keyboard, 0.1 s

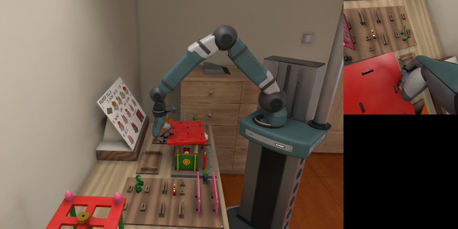R -14 602 1027, 58 77 27, -68 64 -36, 0, tips 21 44 80, 20 39 113, 6 43 74. Base. Camera 745, 0 42 91, 100 1 0

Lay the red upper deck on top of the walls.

> d4 f5 w1
